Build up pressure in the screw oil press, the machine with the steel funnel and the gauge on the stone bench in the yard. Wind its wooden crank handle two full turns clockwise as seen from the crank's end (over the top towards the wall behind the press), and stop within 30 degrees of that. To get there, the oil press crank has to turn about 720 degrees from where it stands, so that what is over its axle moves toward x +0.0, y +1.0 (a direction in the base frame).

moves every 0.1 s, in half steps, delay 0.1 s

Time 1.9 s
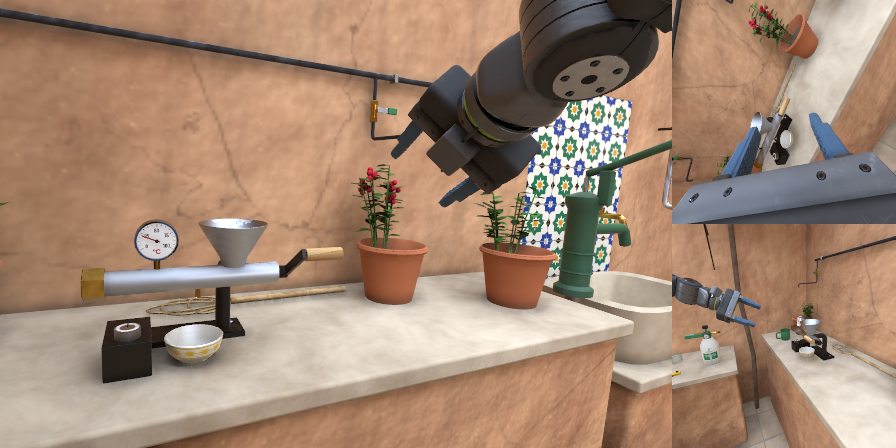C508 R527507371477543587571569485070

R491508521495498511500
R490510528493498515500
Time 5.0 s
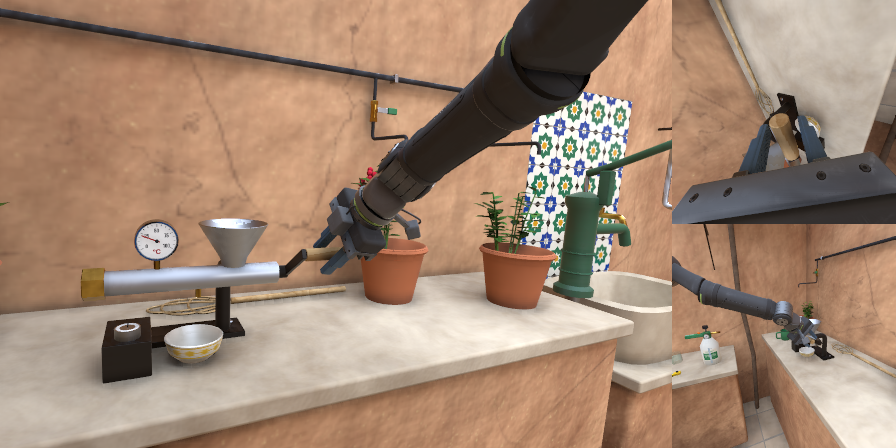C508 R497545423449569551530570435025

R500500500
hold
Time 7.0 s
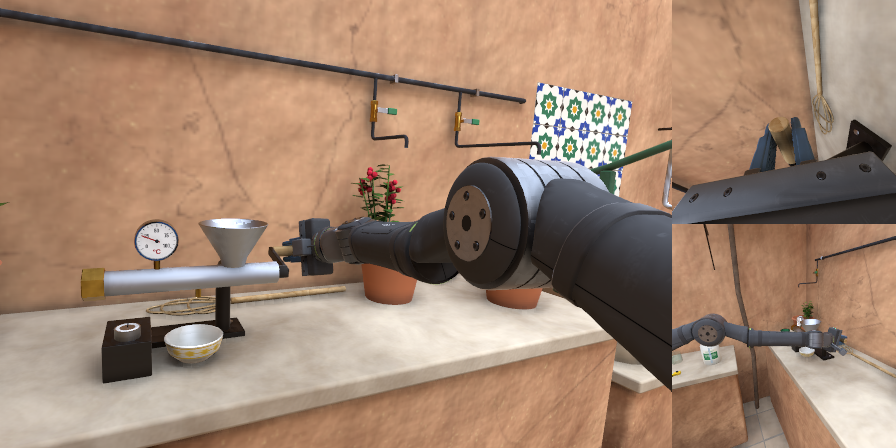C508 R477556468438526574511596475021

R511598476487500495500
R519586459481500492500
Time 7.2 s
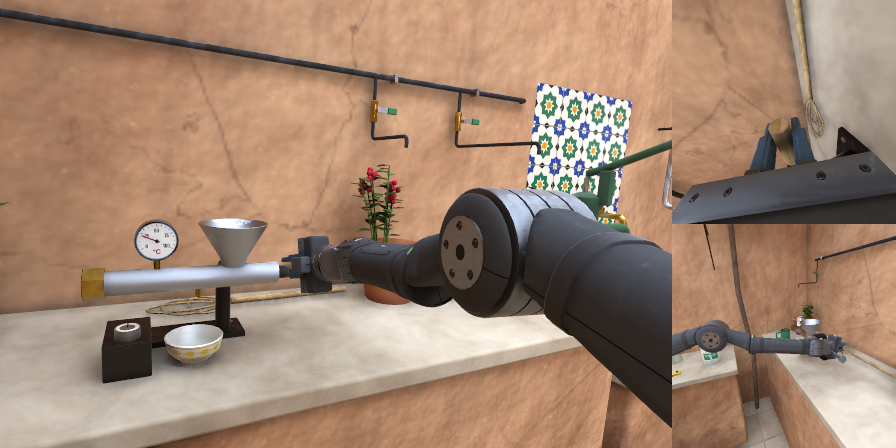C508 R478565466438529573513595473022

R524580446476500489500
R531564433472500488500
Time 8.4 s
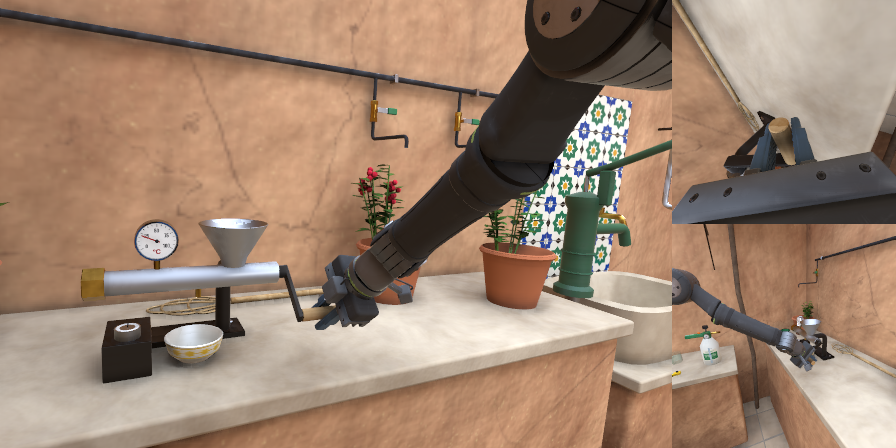C508 R498570423449570551530569434021

R503400488
R494394507503500503500
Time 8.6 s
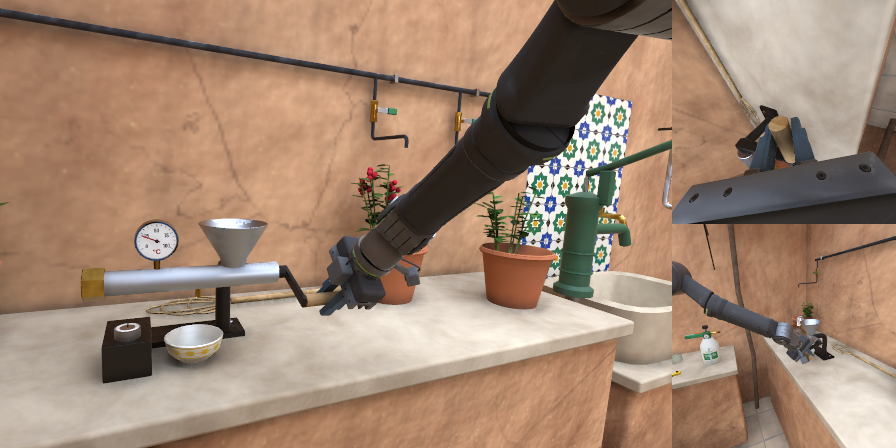C508 R499561420450571549531568433022

R487402524505500503500
R478408542509500504500
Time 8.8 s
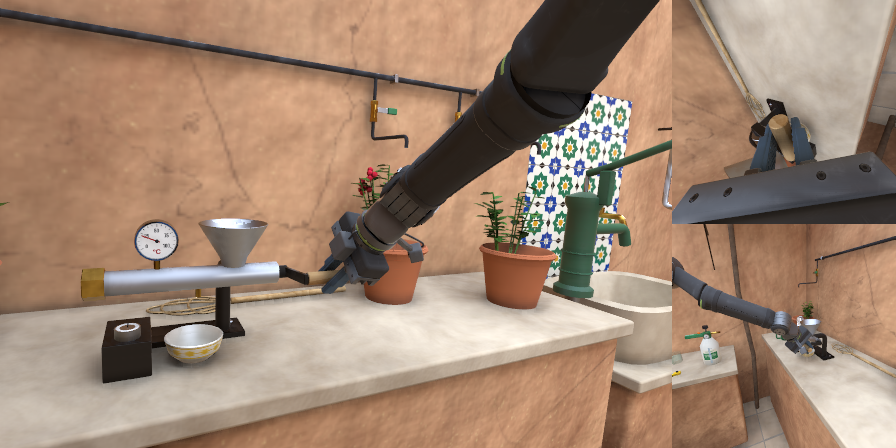C508 R499551421449571549531568433022

R474418556513500507500
R466432570517500508500
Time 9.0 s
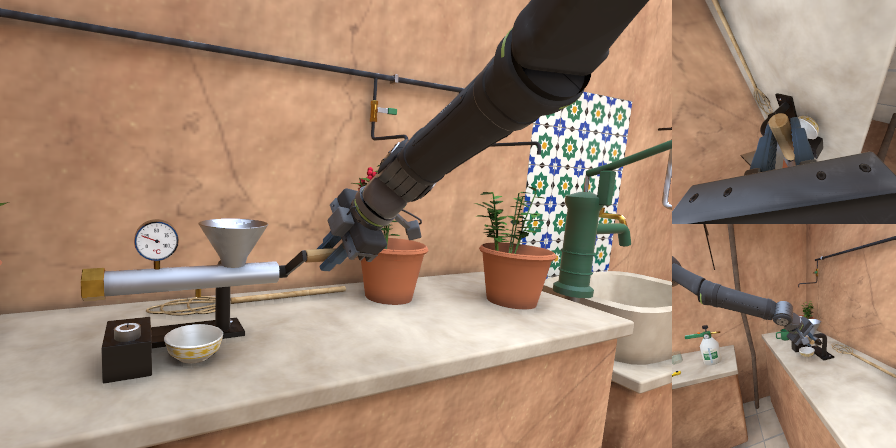C508 R497542425449569551530570435021

R462448582520500511500
R461468586524500511500
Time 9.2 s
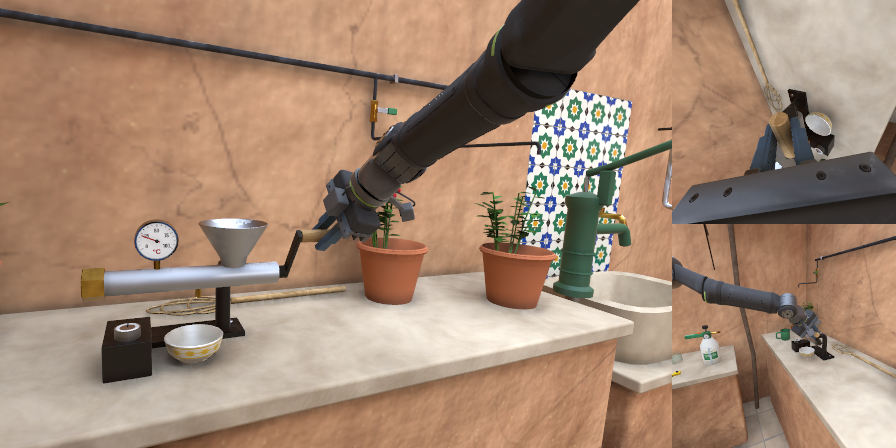C508 R493535432447565554528574439021

R460484590528500512500
R458502591532500515500
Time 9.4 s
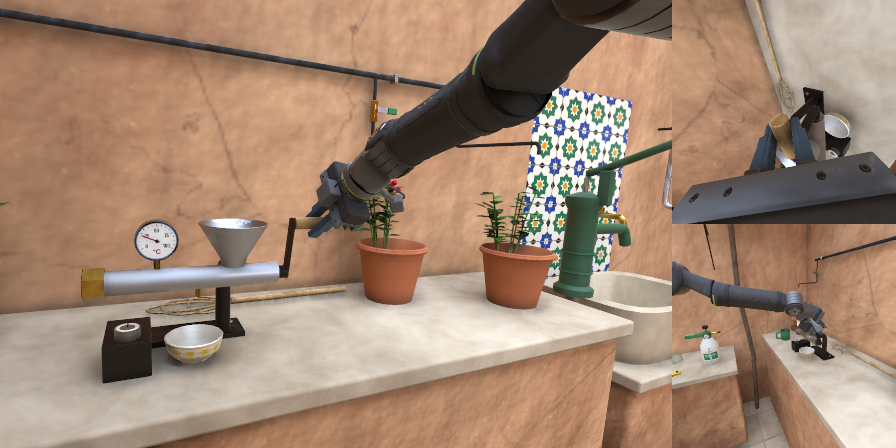C508 R489532441444558559525580445021

R458518589532500515500
R462538582530502513500
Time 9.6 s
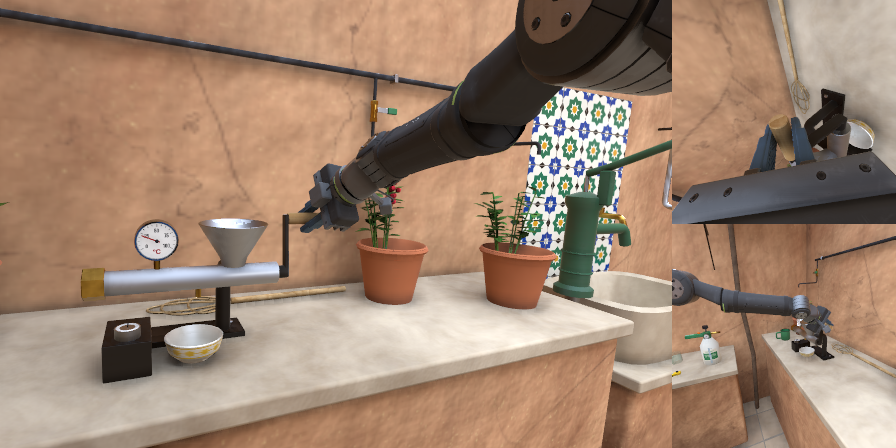C508 R485533450442548565521587455021

R465552574528502512500
R472568562524500511500
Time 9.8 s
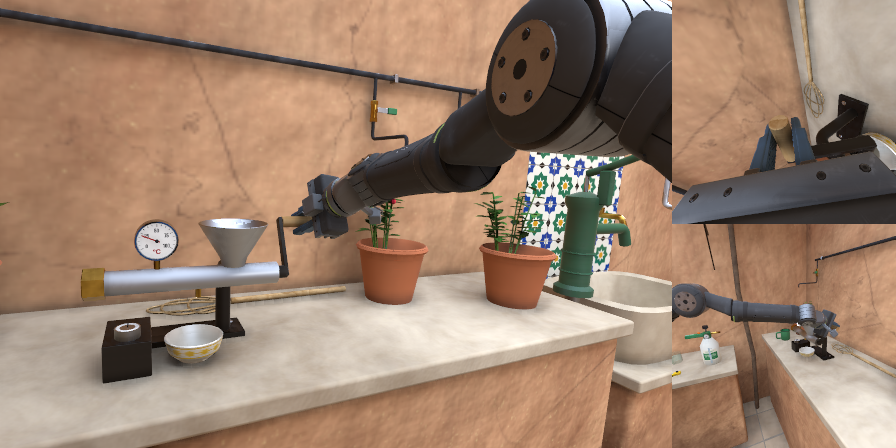C508 R481538458440539570517592464021

R479576549521500509500
R486586534515500507500
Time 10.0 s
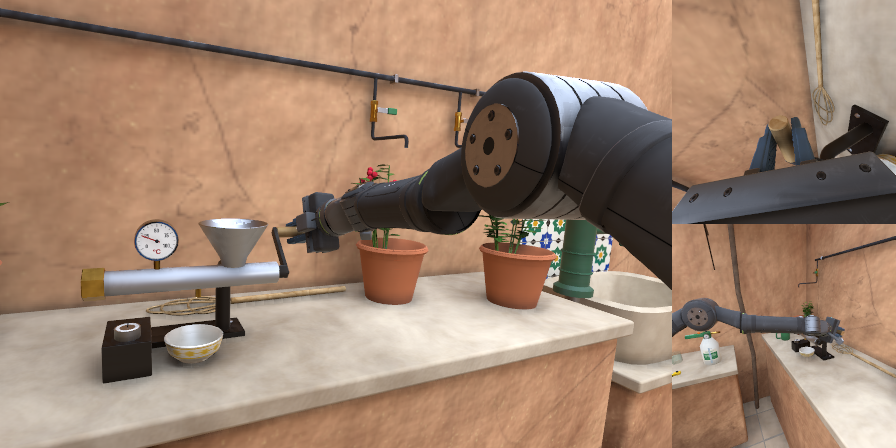C508 R479545464438531573513595471021

R492590519
R500596502500500500500
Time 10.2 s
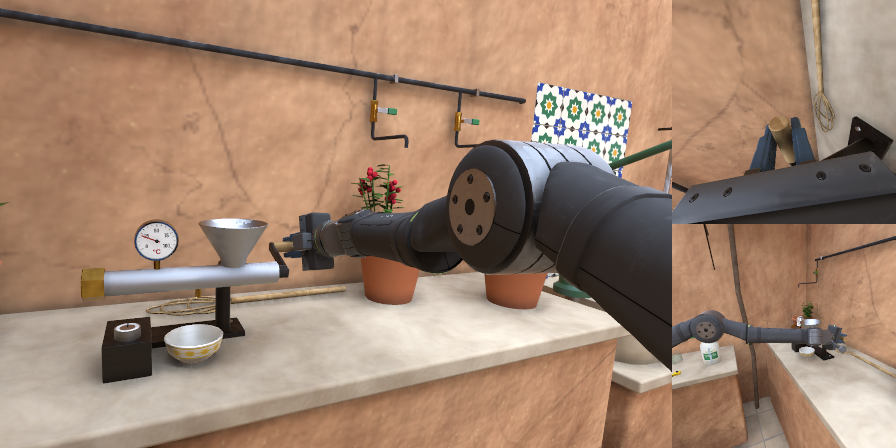C508 R477553467438526574511596475021

R507592485493502496500
R515588468485500493500
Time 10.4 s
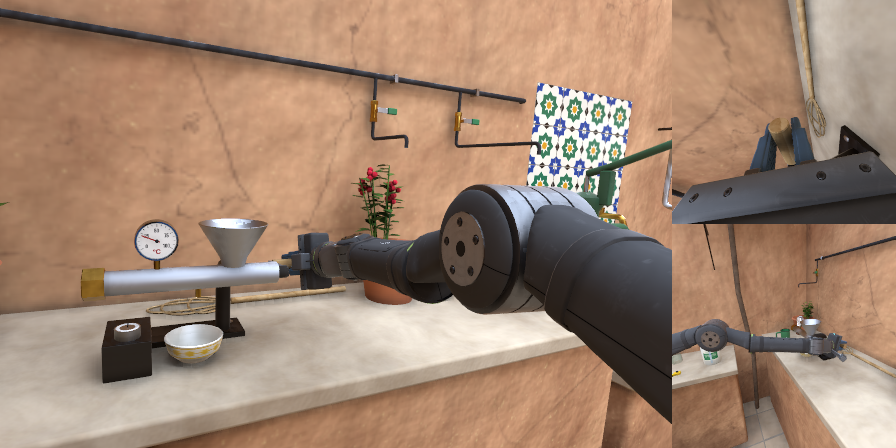C508 R477563467438528573512596474022

R522588454477500491500
R527570440474500488500
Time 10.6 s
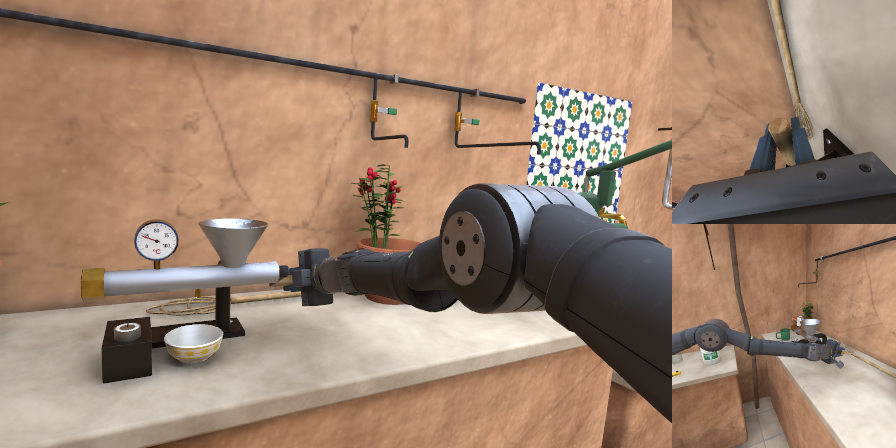C508 R479572463439534572515594468021

R534558428472500488500
R538540418472500488500
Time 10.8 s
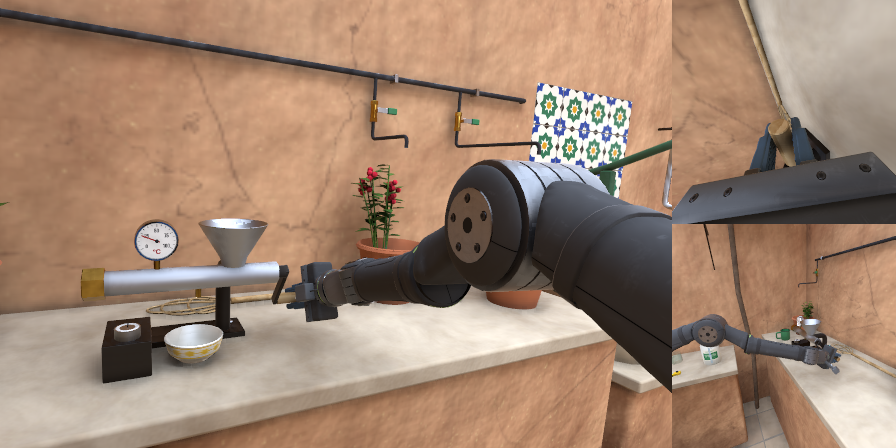C508 R482579456441544568519589459022

R540524412472500488500
R539500414474500488500
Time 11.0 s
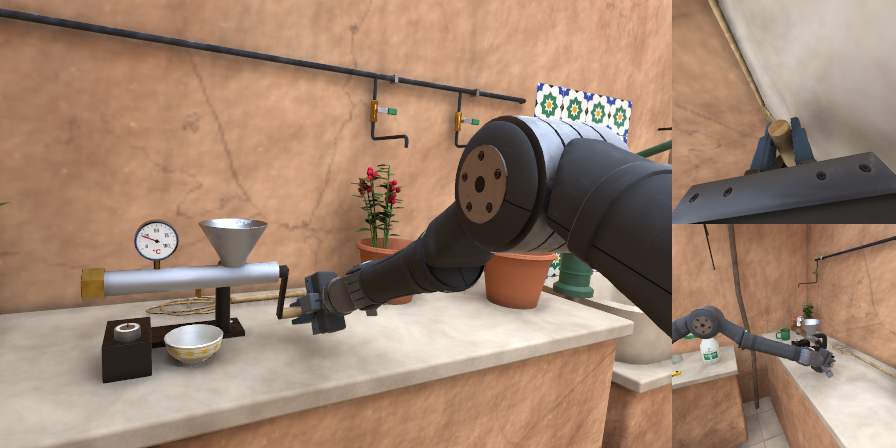C508 R486583448443553563523584450021

R539484414478500489500
R536464420481500492500
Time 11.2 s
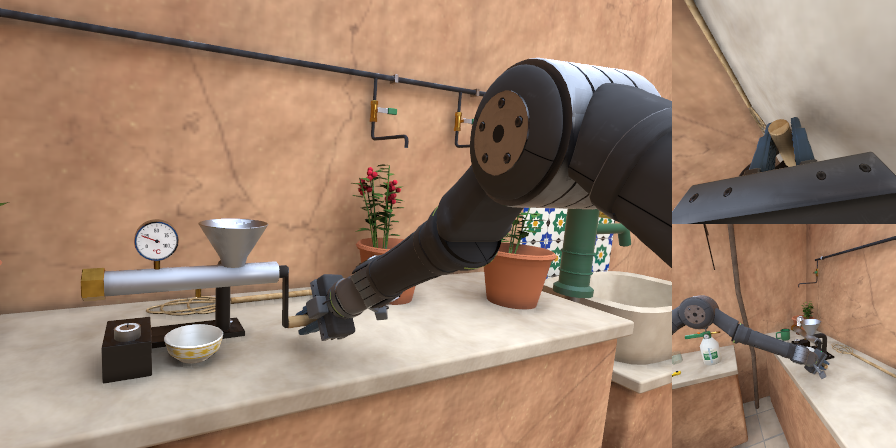C508 R491583438446561557526577442022

R532448427485500495500
R528432438489500495500
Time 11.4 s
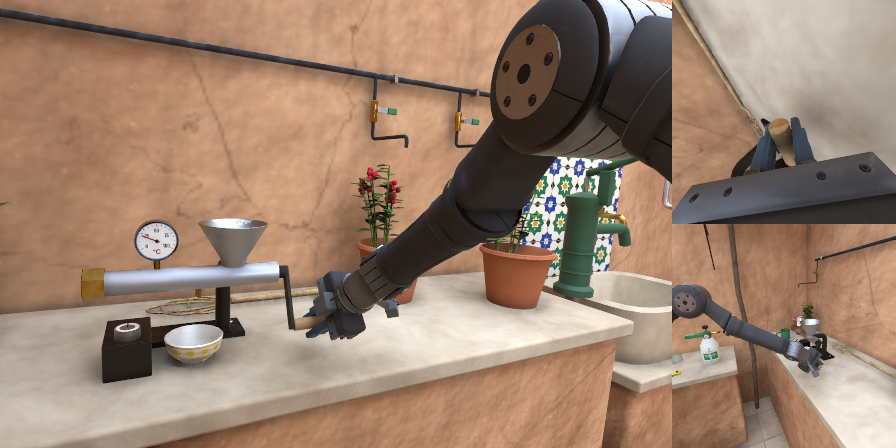C508 R494579430448567553529572437022

R521422451493500496500
R514410466496500499500
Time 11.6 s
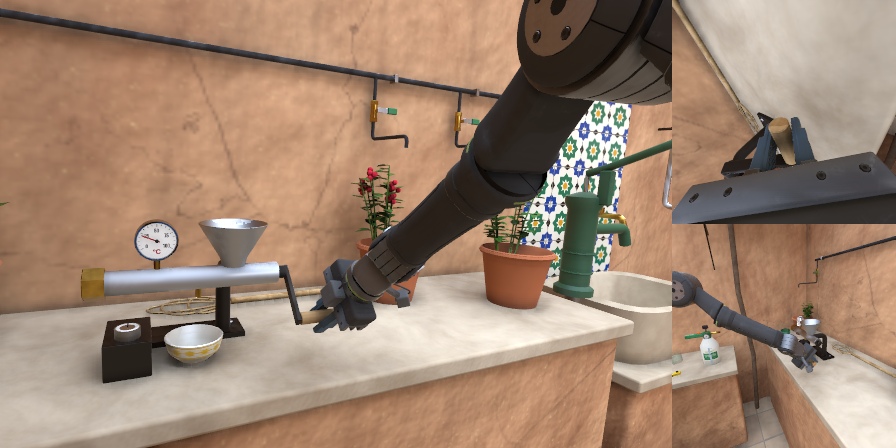C508 R497572424449570550530569434021

R506406483
R500402498
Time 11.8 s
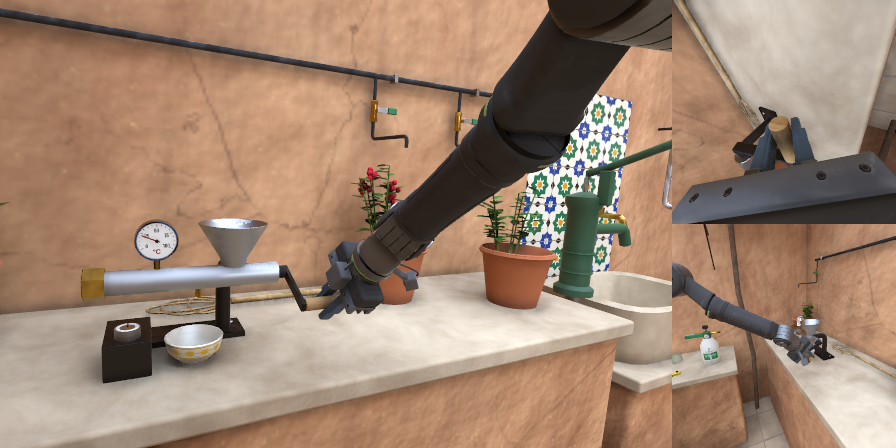C508 R499563420450571549531568433022

R494414511503500503500
R490430518505500503500
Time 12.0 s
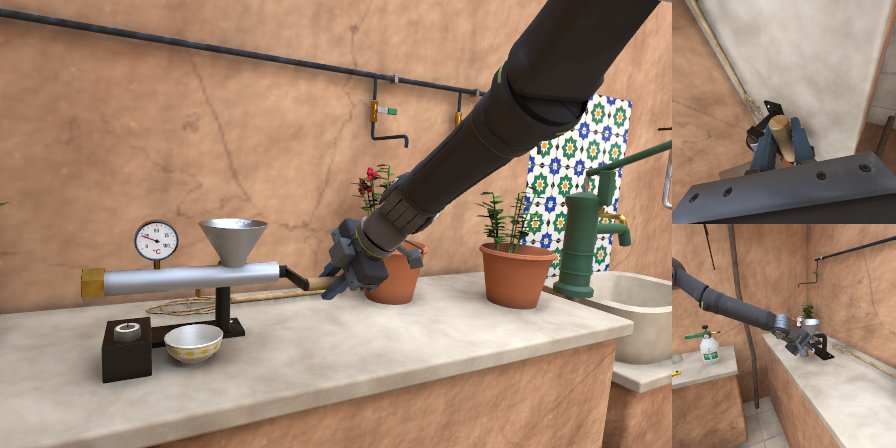C508 R499554420450572549531567433022

R489448520
R492468517505500503500
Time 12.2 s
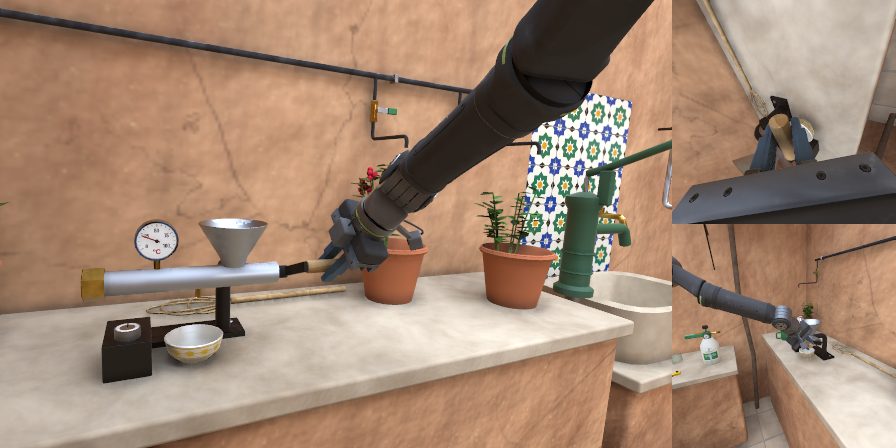C508 R498548421449571549530568434021

hold
hold
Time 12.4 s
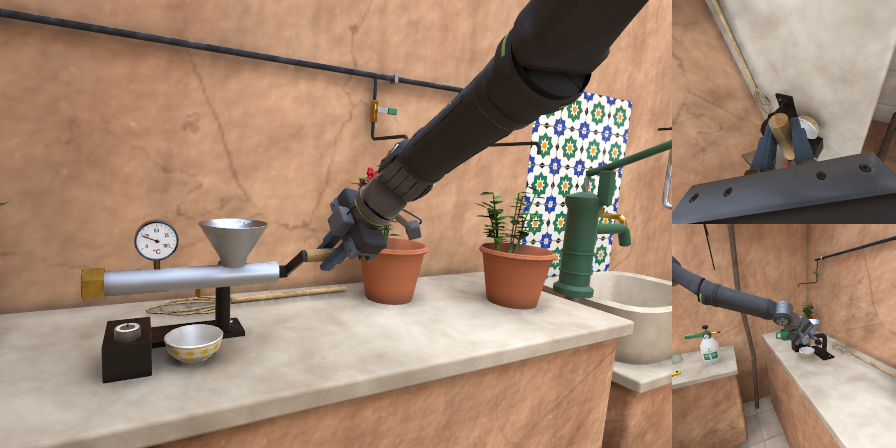C508 R498545422449570550530569434021

hold
R497498503502500500524
hold
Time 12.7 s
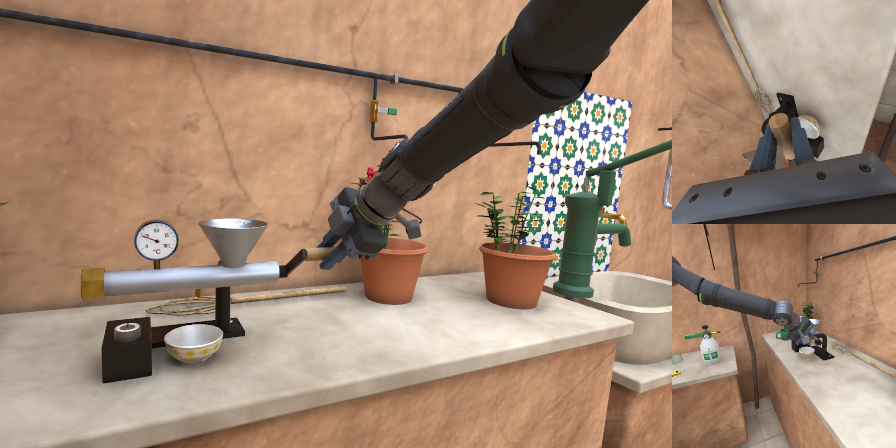C508 R498545423449569550530569435021

hold
hold
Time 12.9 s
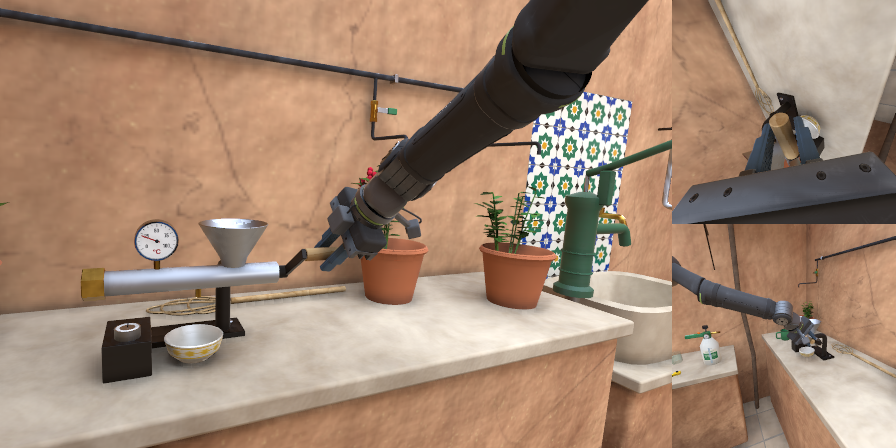C508 R497545423449569551530570435045

R500500502
hold
R507490495500500500540
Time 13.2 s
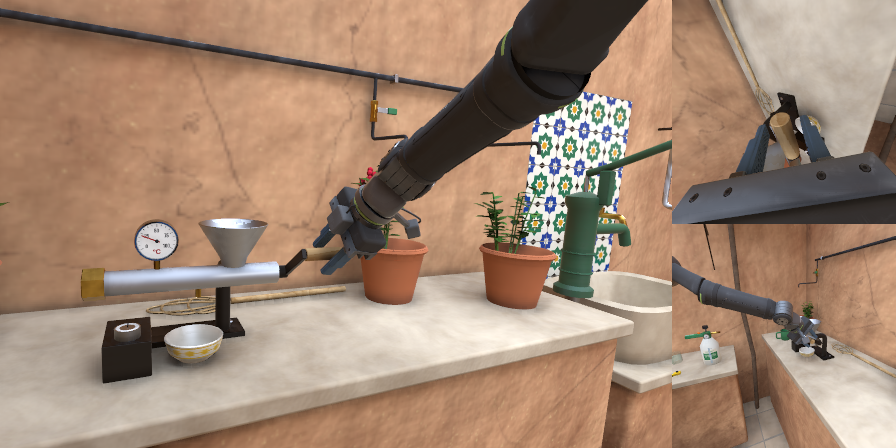C508 R497545423449569551530570435045

R518476483500500500540
R533456468500500500540
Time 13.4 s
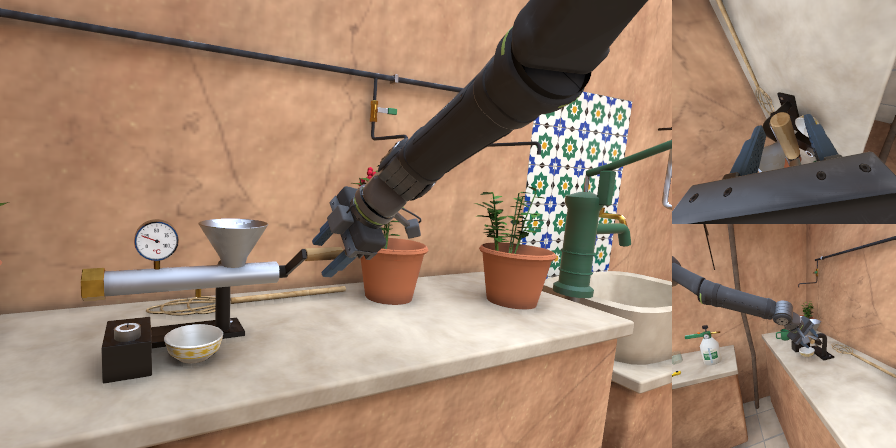C508 R498543422449569551530570435077

R545440454500500500525
R550430448
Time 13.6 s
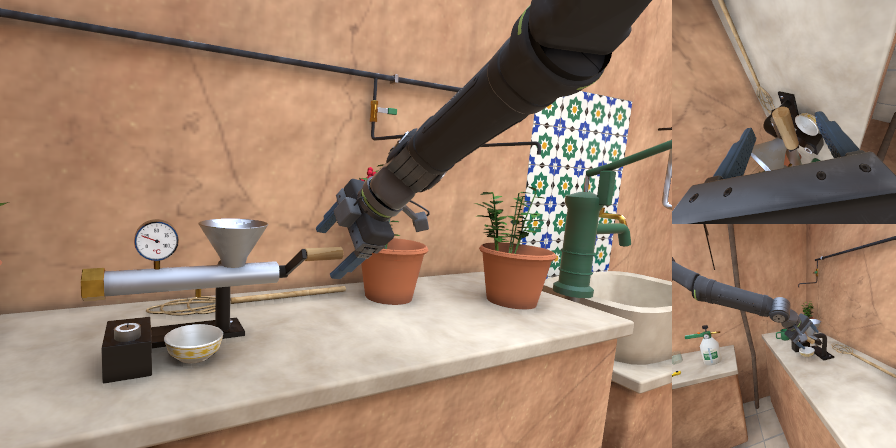C508 R502539418449569551530570435085

R550432449
R546440457
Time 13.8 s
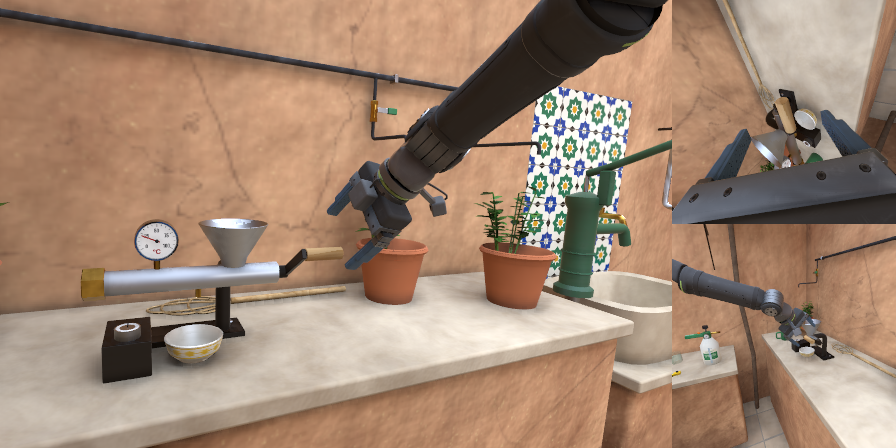C508 R508531413449569551529570435110

R539450463
R526468475
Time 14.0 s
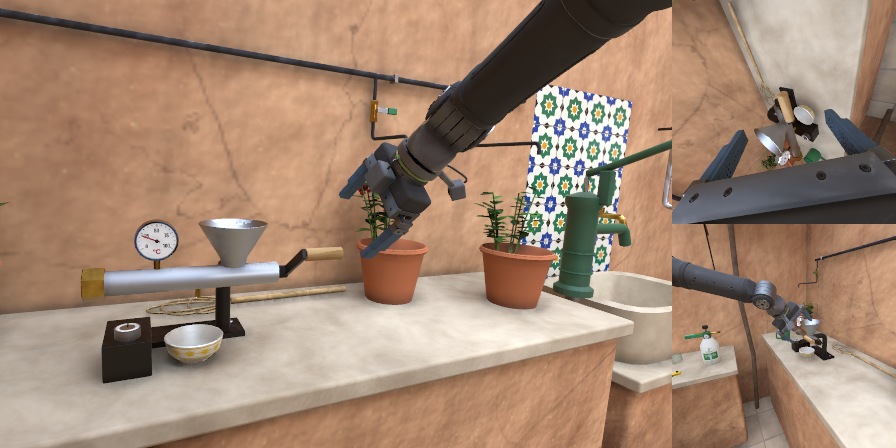C508 R513525408449569551529570435110

hold
hold
